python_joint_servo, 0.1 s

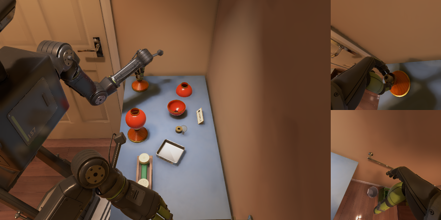R joints 77 41 -58 115 -125 99 -120, 498 -154 388, 0 0 -100, 100 0 0, 96, tips 15 -12 123, 21 106 124, 4 106 125, -13 107 122, -28 104 102. L joints 3 19 55 91 -30 -102 75, 157 653 96, -2 1 -100, 77 -64 -2, 26, tips 15 -26 125, 24 -68 126, 6 -67 126, -10 -40 66, -21 -39 60. Torso joints 437. Base. Camera 609 -373 1054, -18 63 -75, 96 29 1
right.servo_j([1.344, 0.717, -1.018, 2.000, -2.177, 1.729, -2.091])
right.gripper.move(0.096)
right.move_thumb(0.015, -0.012, 0.123)
right.move_index(0.021, 0.106, 0.124)
right.move_middle(0.004, 0.106, 0.125)
right.move_ring(-0.013, 0.107, 0.122)
right.move_little(-0.028, 0.104, 0.102)
left.servo_j([0.050, 0.337, 0.964, 1.594, -0.526, -1.788, 1.315])
left.gripper.move(0.026)
left.move_thumb(0.015, -0.026, 0.125)
left.move_index(0.024, -0.068, 0.126)
left.move_middle(0.006, -0.067, 0.126)
left.move_ring(-0.010, -0.040, 0.066)
left.move_little(-0.021, -0.039, 0.060)
torso.move(0.437)
base.move(0.000, 0.000, 0.000)

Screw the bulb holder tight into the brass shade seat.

right.servo_j([1.344, 0.717, -1.018, 1.998, -2.177, 1.728, -2.092])
left.servo_j([0.049, 0.339, 0.962, 1.592, -0.523, -1.784, 1.311])
left.gripper.move(0.022)
left.move_thumb(0.015, -0.030, 0.125)
left.move_index(0.024, -0.064, 0.126)
left.move_middle(0.006, -0.063, 0.126)
left.move_little(-0.021, -0.039, 0.059)
